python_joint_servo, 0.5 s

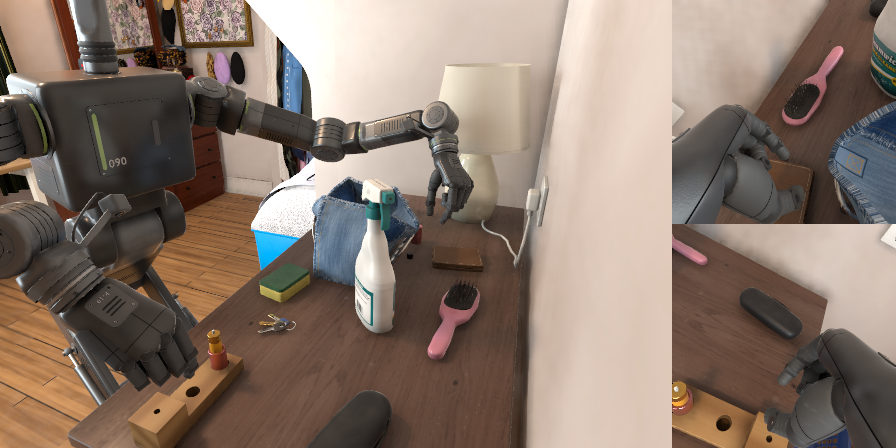R joints 88 62 -91 106 -105 46 -140, 526 -222 118, -6 25 -97, 97 23 0, 15, tips 15 26 124, 15 68 126, 6 43 74, -10 40 66, -21 39 60. L joints 62 46 -27 57 80 -83 -27, 591 398 122, -16 -22 -96, -88 47 4, 18, tips 15 -24 124, 15 -70 126, 6 -44 74, -10 -40 66, -21 -39 60. Torso joints 238. Base. Camera 925 -401 472, -56 72 -40, 79 61 -2
right.servo_j([1.544, 1.083, -1.581, 1.844, -1.839, 0.801, -2.439])
right.gripper.move(0.015)
right.move_thumb(0.015, 0.026, 0.124)
right.move_index(0.015, 0.068, 0.126)
right.move_middle(0.006, 0.043, 0.074)
right.move_ring(-0.010, 0.040, 0.066)
right.move_little(-0.021, 0.039, 0.060)
left.servo_j([1.087, 0.797, -0.477, 1.003, 1.390, -1.451, -0.468])
left.gripper.move(0.018)
left.move_thumb(0.015, -0.024, 0.124)
left.move_index(0.015, -0.070, 0.126)
left.move_middle(0.006, -0.044, 0.074)
left.move_ring(-0.010, -0.040, 0.066)
left.move_little(-0.021, -0.039, 0.060)
torso.move(0.238)
base.move(0.000, 0.000, 0.000)

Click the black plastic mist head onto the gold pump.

right.servo_j([1.544, 1.083, -1.581, 1.844, -1.838, 0.801, -2.439])
right.gripper.move(0.016)
right.move_thumb(0.015, 0.025, 0.124)
right.move_index(0.015, 0.068, 0.125)
right.move_middle(0.006, 0.044, 0.073)
left.servo_j([1.001, 0.771, -0.466, 0.880, 1.434, -1.438, -0.721])
left.move_index(0.015, -0.069, 0.125)
left.move_middle(0.006, -0.043, 0.074)
left.move_little(-0.021, -0.039, 0.059)
